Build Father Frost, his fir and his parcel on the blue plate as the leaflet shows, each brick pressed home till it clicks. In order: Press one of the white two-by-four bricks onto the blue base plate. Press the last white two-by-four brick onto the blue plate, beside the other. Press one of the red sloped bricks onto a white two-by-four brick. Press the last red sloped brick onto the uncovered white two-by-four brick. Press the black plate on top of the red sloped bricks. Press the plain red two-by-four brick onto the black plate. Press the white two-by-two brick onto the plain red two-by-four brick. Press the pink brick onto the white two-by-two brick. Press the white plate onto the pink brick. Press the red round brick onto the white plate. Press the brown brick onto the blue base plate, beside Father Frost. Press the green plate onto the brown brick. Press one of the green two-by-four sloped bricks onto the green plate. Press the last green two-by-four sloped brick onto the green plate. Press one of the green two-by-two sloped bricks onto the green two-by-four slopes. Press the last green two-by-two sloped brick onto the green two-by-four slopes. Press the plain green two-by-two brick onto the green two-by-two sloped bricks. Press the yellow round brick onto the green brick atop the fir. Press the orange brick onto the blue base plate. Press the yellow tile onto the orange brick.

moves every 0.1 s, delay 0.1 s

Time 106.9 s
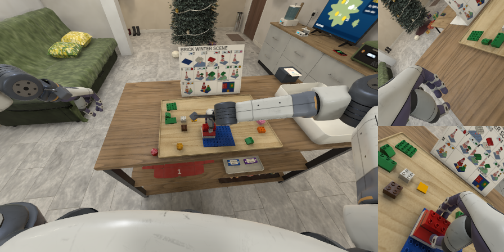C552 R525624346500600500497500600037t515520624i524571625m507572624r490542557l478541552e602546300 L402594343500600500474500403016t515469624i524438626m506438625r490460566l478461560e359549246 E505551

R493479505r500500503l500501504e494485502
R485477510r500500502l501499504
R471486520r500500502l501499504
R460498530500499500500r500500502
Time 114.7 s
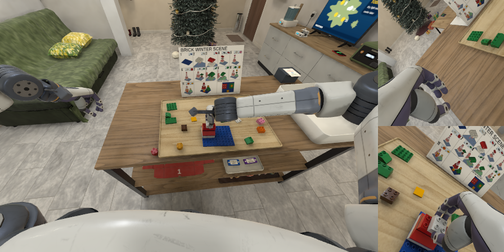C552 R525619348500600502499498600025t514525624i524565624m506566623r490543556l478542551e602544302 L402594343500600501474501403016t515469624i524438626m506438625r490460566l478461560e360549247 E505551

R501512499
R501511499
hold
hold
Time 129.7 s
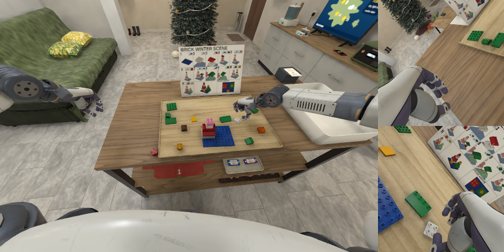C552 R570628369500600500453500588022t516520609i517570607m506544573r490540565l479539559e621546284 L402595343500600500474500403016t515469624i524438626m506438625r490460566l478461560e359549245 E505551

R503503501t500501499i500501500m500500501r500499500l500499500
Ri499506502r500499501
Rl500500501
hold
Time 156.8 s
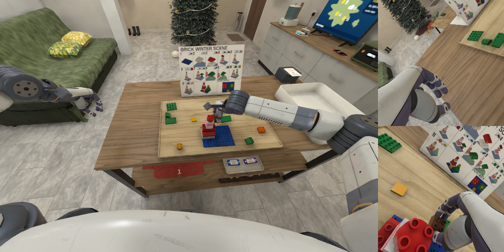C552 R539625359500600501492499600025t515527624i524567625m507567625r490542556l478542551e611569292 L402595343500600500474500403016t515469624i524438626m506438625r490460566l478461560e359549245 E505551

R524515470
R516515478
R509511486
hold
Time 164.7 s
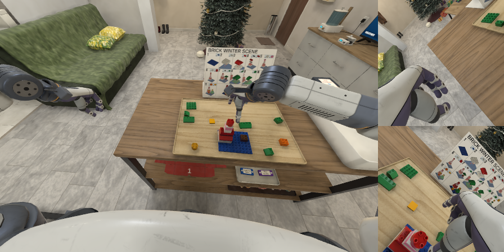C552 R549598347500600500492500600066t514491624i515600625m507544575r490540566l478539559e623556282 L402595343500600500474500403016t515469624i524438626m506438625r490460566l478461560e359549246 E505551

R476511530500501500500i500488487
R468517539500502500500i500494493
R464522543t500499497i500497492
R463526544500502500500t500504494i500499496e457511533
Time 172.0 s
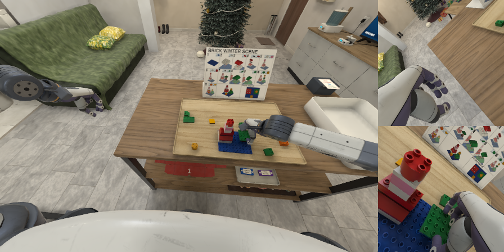C552 R571630336500600500507500600030t516516608i516577608m506545563r490542556l478542551e634567261 L402595343500600500474500403016t515469624i524438626m506438625r490460566l478461560e359549245 E505551

R497509498
R499509499
R502504502
R503503503
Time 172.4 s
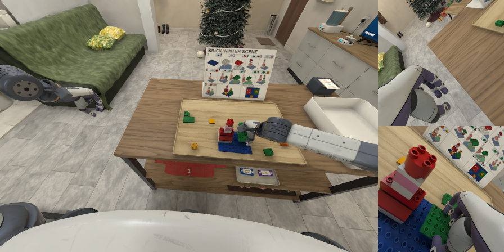C552 R570632336500600500508500600030t516516608i516577608m506545563r490542556l478542551e634567262 L402595343500600500474500403016t515469624i524438626m506438625r490460566l478461560e360549246 E505551

R503503503
R500503501
R497501498
R498501497
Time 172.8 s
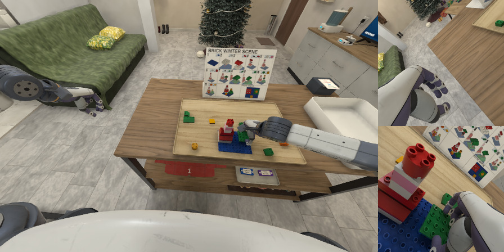C552 R570633337500600500508500600031t516515608i516577607m506545563r490542556l478542551e634567262 L402595343500600500474500403016t515469624i524438626m506438625r490460566l478461560e360549246 E505551

R500501496
R502501500
R503501503
R502502503
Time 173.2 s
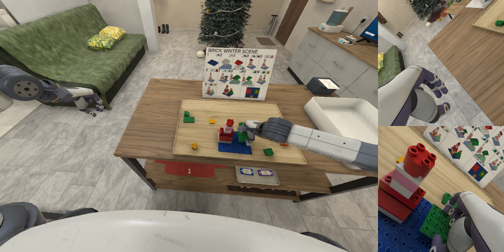C552 R570632336500600500508500600030t516516608i516578608m506545563r490542556l478542551e634568261 L402595343500600500474500403016t515469624i524438626m506438625r490460566l478461560e360549246 E505551

R501503501
R500507500
R500511500t500507499i501496500r499501499
R500513500
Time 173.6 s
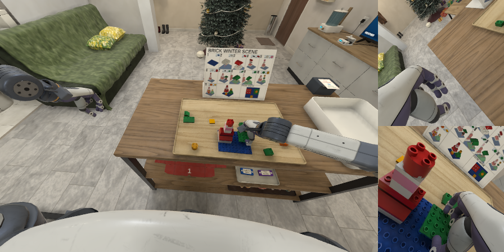C552 R570633336500600500508500600031t516515608i516577607m506545563r490542556l478542551e634568262 L402595343500600500474500403016t515469624i524438626m506438625r490460566l478461560e360549246 E505551

R500514500
Rt500506500i501494499
R501513501
R501509501
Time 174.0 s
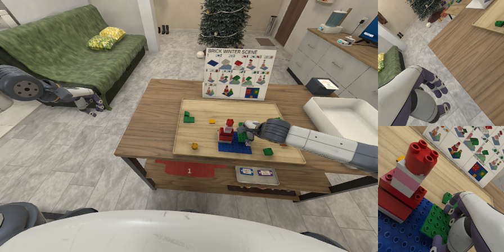C552 R570634337500600501508499600030t515516607i516578607m506545563r490543556l478542551e634569263 L403595343500600501474501403016t515469624i524438626m506438625r490460566l478461560e360549247 E505551

R501505501
R501504501
hold
hold
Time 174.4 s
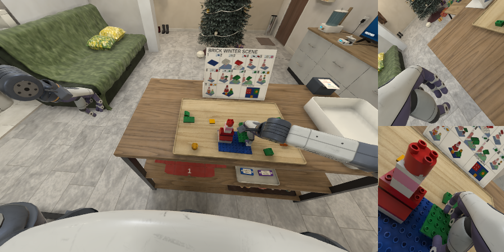C552 R570633336500600500508500600030t516516607i516578607m506545563r490543556l478542551e634568262 L402595343500600500474500403016t515469624i524438626m506438625r490460566l478461560e360549246 E505551

R500502501t500504500i500496499
R500500501t500501500i500498500
Rt500499501i500501501
Rt499497503i499503503
Ri499503503
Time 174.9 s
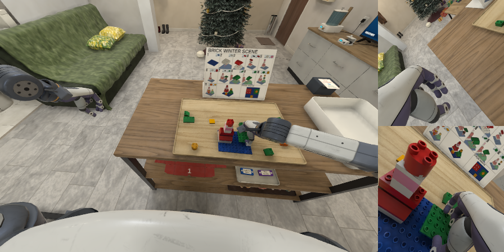C552 R570633336500600500508500600031t516515608i516578608m506545563r490543556l478542551e633568262 L402595343500600500474500403016t515469624i524438626m506438625r490460566l478461560e359549246 E505551

R501499500t499498503
R501494500i500502502
R501485500t500498502
R500468501t500499500i500501501m500499502r500499501l500499501
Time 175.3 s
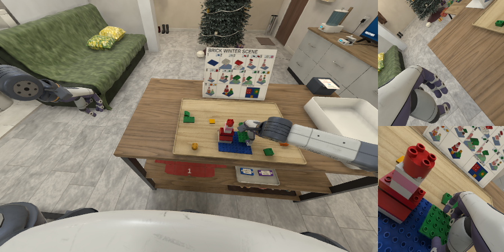C552 R570632336500600500508500600034t515513611i515581611m506545563r490543556l478542551e634568261 L402595343500600500474500403016t515469624i524438626m506438625r490460566l478461560e359549245 E505551

R500453500m500499505r500499502e504482498
R500442501m500498507r500500505l501498505e504477499
R499442501m500499507r500499504l501499504e503478500
R496451502500497500500m500500506r500499507e500484503
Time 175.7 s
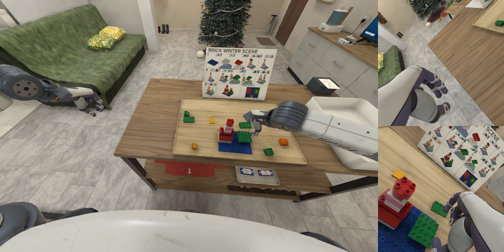C552 R570614336500600500508500600034t515513611i515581611m506543569r490542559l479540554e635562261 L402595343500600500474500403016t515469624i524438626m506438625r490460566l478461560e360549246 E505551

R490464505500493500500l501498503e497489508
R477481511500485500500r500499504l501499503e494494516
R465491517499478500500m500500501r500500502
R457499520499472500500l500500501
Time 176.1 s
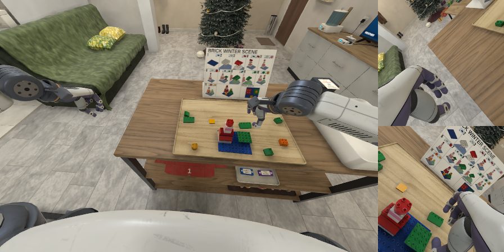C552 R565601339500600500495500600034t515513611i515581611m506544574r490540565l479538558e634557264 L402595343500600500474500403016t515469624i524438626m506438625r490460566l478461560e359549246 E505551

R457500521500472500500l500500501
R466500517501477501500
R476500511501483501500l500501501
R487500506
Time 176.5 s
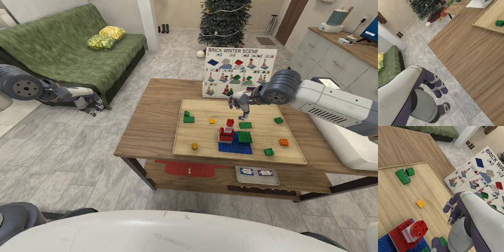C552 R550601346500600500462500593034t515513611i515581611m506543574r490541566l479538559e628557275 L402595343500600500474500403016t515469624i524438626m506438625r490460566l478461560e360549245 E505551

R495500502500497500500
hold
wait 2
Rt501498503i500503505m500500504
Rt503491510i502511511m499505523
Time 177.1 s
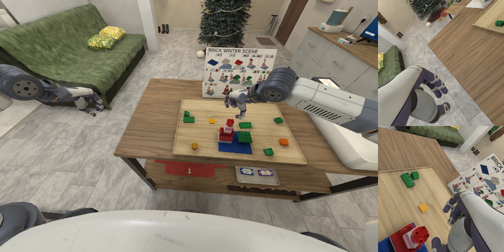C552 R548601347500600500458500591034t515513611i515581611m506543574r490541566l479539559e626558277 L402595343500600500474500403016t515469624i524438626m506438625r490460566l478461560e359549246 E505551

Rt501483512i503519512m498528544
Rt501480509i507518507m499552544
Rt499485503i506509503m500555526
Rt499493500i505504500m502537507
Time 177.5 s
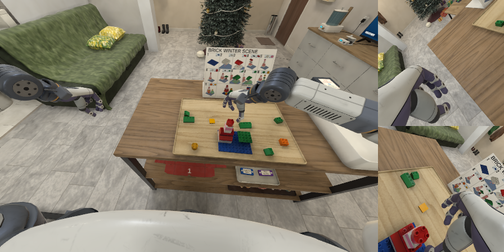C552 R548601347500600500458500591074t517496623i519602625m504569619r490541566l479539559e626558277 L402595343500600500474500403016t515469624i524438626m506438625r490460566l478461560e359549246 E505551

Rt499497499m502516499
hold
R499499501500499500500t499505501i500494501m501495500
R496495502500497500500t499516501i500488501m500487500
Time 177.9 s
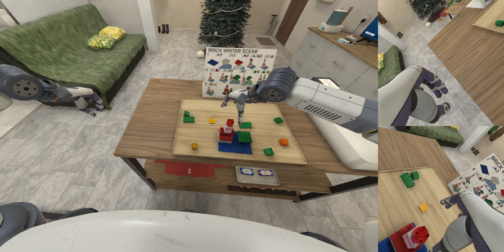C552 R548601347500600500458500591096t516489623i523605624m506605625r490541566l479539559e626558277 L402595343500600500474500403016t515469624i524438626m506438625r490460566l478461560e359549246 E505551

R489491505500493500500i500487500
R477491511500484500500t500506500i500496500m499500500
R464496517500476500500t500511500i500495500m500494500r500500499l500500499e477499528
R456506521500471500500t500501500i500497500m500495500r500499500l501500500e471502533
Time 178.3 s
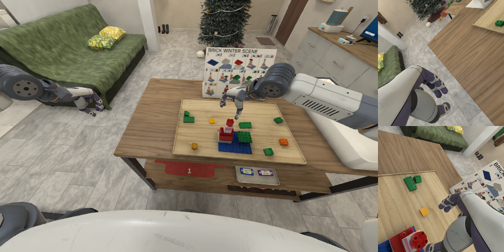C552 R544598349500600500449500586075t515503624i523592625m506594625r490541566l479539559e624557281 L402595343500600500474500403016t515469624i524438626m506438625r490460566l478461560e359549246 E505551

R453516523500469500500t501513500i500494500m500493500r500500499l501500499
R454528522500469500500t500497500i501500500m500499500r500500501l500500501
R454534522500470501500
R454540521501470501500l500500501
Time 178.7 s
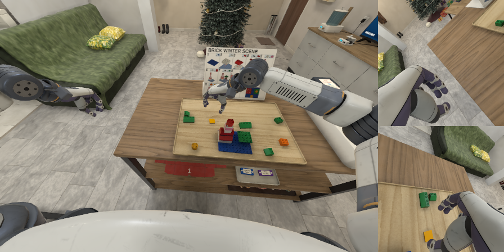C552 R527603357501600499420501560062t515511625i523588626m506589625r490540565l479539559e611560294 L402595343500600500474500403016t515469624i524438626m506438625r490460566l478461560e360549246 E505551

R455540521501470501500
R458539520501471500500
R462535519501474500500
R470528515501480500500
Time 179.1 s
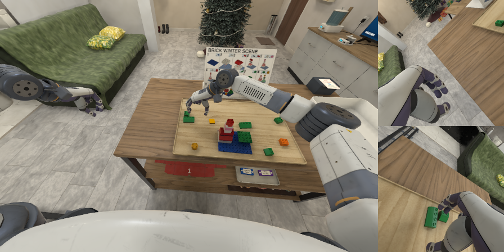C552 R510618365500600499403500525070t515505625i524589626m506590625r490540566l479539560e591570305 L402595343500600500474500403016t515469624i524438626m506438625r490460566l478461560e359549246 E505551

R479520510501486500500
R490510505501493500500
hold
hold
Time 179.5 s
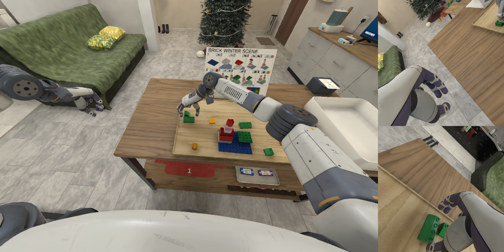C552 R501626369500600500400500504070t515505625i524589626m506590625r490540566l479539560e575575309 L403595343500600500474500403016t515469624i524438626m506438625r490460566l478461560e360549245 E505551

R501500500500500500500
hold
hold
R500511501
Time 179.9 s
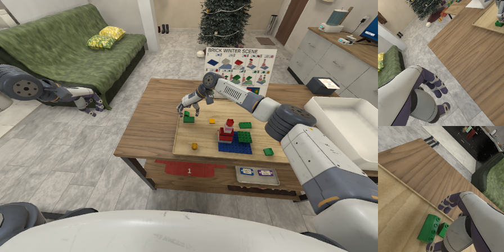C552 R500627370500600500400500503070t515505625i524589626m506590625r490540566l479539560e575575309 L402595343500600500474500403016t515469624i524438626m506438625r490460566l478461560e359549246 E505551

R500521501
R500525501e494509499
R499520501
R500512500
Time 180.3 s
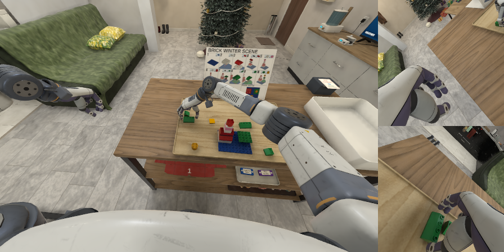C552 R500632370500600500400500503070t515505625i524589626m506590625r490540566l479539560e574578308 L402595343500600500474500403016t515469624i524438626m506438625r490460566l478461560e359549246 E505551

hold
hold
hold
R500501501t500504500i500496500m500495500
